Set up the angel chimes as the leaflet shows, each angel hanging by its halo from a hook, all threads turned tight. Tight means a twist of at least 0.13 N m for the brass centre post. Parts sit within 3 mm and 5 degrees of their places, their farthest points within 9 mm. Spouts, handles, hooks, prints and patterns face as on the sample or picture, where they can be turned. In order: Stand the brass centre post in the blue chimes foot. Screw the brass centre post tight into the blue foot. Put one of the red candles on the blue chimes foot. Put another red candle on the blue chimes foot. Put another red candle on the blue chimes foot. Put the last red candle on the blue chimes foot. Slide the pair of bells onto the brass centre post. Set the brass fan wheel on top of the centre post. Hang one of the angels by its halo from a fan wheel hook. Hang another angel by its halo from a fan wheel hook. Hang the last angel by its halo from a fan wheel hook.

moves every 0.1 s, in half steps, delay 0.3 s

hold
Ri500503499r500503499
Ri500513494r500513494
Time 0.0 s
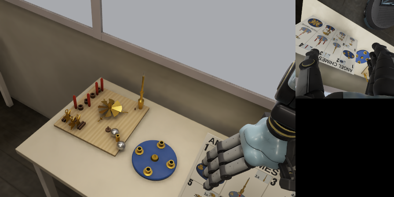C544 R570626325499600500400499508152t500408676i530590678m500590678r470590678e517473265

Ri500520490r500520490
Ri500527483r500527483
Ri500521485r500521485
Ri500514489r500514489
Ri500507494r500507494
hold
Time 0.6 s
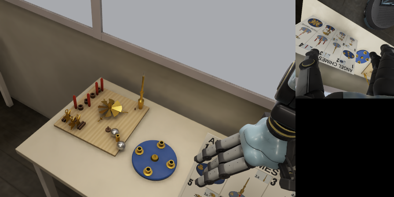C544 R570626325499600500400499508152t500407676i530614665m500590678r470614665e517473265

hold
R493500513t500504500m500497500
R482502534500502500500t500507500m500493500
R470504562500506500500t500510500m500490500
R462506584500508503500t500510499m500490499
R451508599500508503500t500510499m500490499
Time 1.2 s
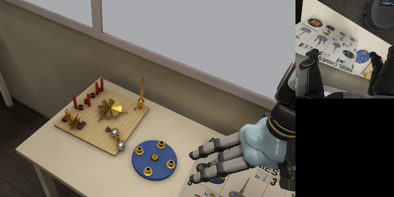C544 R570626326499600500400499508152t500408676i530624657m500589678r470624657e517473266

R448510605501508501500t500508500m500490500
R447510609501508501500t500506500m500490500e494508578
R447508609501508501500t500506500m500489500e494512575
R447508606500508503500t500507500m500489500e491514578
R447510606500508503500t500508500m500489500e489514580
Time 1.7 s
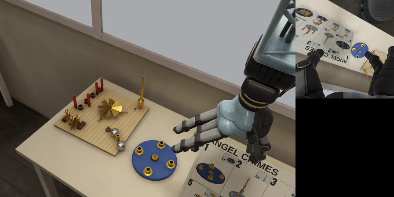C544 R560628346498600500401498514126t500423676i530624657m500573678r470624657e517473281

R447512609501508501500t500508499m500489500e487518579
R448512608501508501500t500508500m500489500e486522578
R447514606501508501500t500508500m500489500e483524577
R447514606501508501500t500509500m500488500e481526579
R448514608501508501500t500510500m500488500e479528579
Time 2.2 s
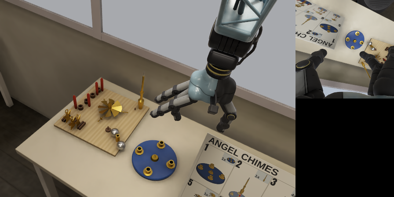C544 R547631373496600501402496522100t500433676i530624657m500556678r470624657e514477301

R447516606501508501500t500510500m500488500e477532577
R447518606501508501500t500509500m500488500e474536577
R447516606501508501500t500509500m500488500e472536574
R447516606501508501500t500510500m500495500e470542576
R448516608503510500500t500511500m500495500
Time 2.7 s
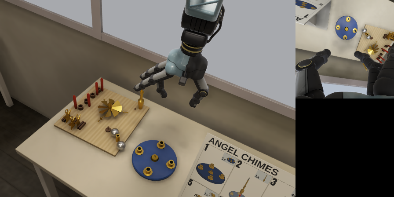C544 R534635400494600501404494529070t500445676i530624657m500539678r470624657e510484321

R448516608503510500500t500512500m500496500
R448516605501508501500t500512500
R448516602501508501500t500512500
R451516599501508501500t500504499i500499501m500493498r500499501
R459514587503506500500t500512496i500494505m500479493r500494505
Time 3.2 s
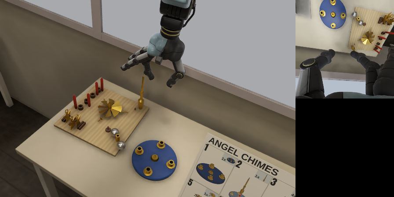C544 R521639427493600502407493536045t500459676i530624657m500527678r470624657e501494340

R466510566503506500500t500503500i500501500m500501501r500501500
R479506539t500504500i500501499m500501501r500501499
Rt500499501i500503497m500512503r500503497
Rt500500501
Ri500501499m500505501r500501499
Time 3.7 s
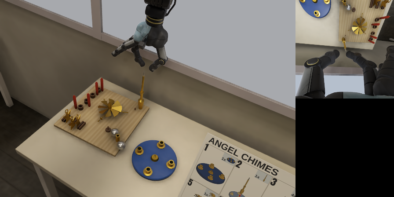C544 R509643450492600503410491542018t500473674i530622659m500514675r470622659e491506356

hold
hold
hold
R500498500e504504496
Re504506496
Re504508496
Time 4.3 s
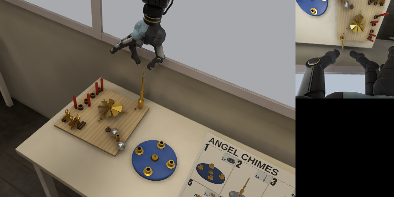C544 R509643452492600504410491542030t500472676i530625656m500525678r470625656e490507357

Re500504497
Re500504497
Re500506497
Re501508496
Re500510494
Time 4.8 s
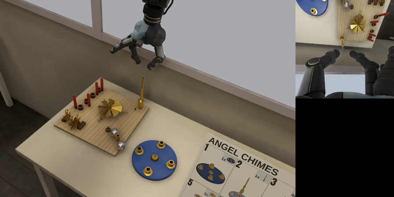C544 R509643452492600504410491542030t500472676i530625656m500525678r470625656e491508356

Re500510494
Re502510493
Re502510493
Re499512493
Re499514493
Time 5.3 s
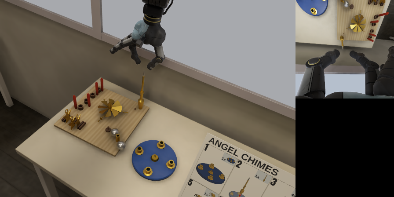C544 R509643452492600504410491542030t500472676i530625656m500525678r470625656e491509355

R500498500e499514493
Re499514493
Re497516491
Re497518491
Re497518491
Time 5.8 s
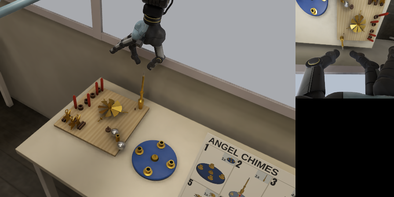C544 R509642452492600504410491542030t500472676i530625656m500525678r470625656e491512353

Re497518491
Re497518491
Re497518491
Re496518493
Re496518493
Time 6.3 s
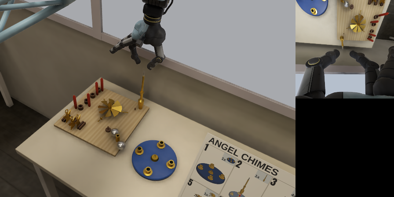C544 R509642452492600504410491542030t500472676i530625656m500525678r470625656e490516351

R499500499e496520493
Re496522490
Re495522491
Re495524491
R500500500e496522493
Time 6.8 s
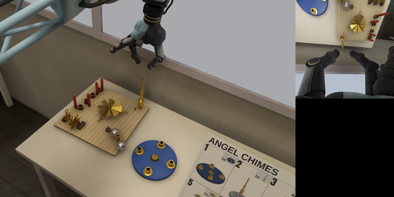C544 R509642452492600504410491542030t500472676i530625656m500525678r470625656e489520349

Re497520494
Re496516496
R500502500e497516497
Re497512497
Re497510497
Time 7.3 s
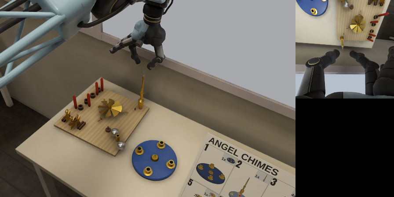C544 R509642452492600504410491542030t500472676i530625656m500525678r470625656e488525346

hold
Re499508499
hold
hold
hold
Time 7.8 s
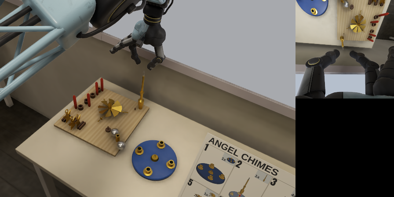C544 R509642452492600504410491542030t500472676i530625656m500525678r470625656e487528345

R499502499
hold
hold
R500504500
R503526500
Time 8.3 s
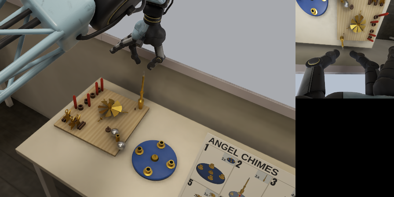C544 R509642452492600504410491542030t500472676i530625656m500525678r470625656e487529345

R506552497
R506582497
R503598497
R500608500
R499604501
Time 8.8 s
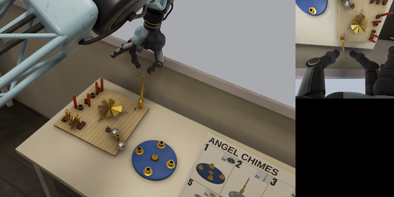C544 R509649451492600504410491542030t500472676i530625656m500525678r470625656e488531346

R500588500e510556516
R500564500
R500534500
hold
hold
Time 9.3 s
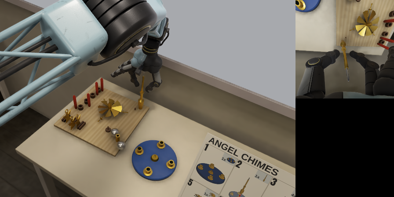C544 R509674451492600503410491542030t500472676i530625656m500525678r470625656e490545351

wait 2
Rt500504500m500497500
Rt500505500m500495500
Rt500505500m500495500
Rt500505500m500495500
Rt500505500m500495500
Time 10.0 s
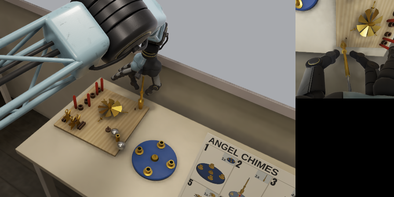C544 R509676451492600504410491542029t500473676i530625656m500525678r470625656e491548352

Rt500505500m500495500
Rt500505500m500495500
Rt500505500m500495500
Rt500505500m500495500
Rt500505500m500495500
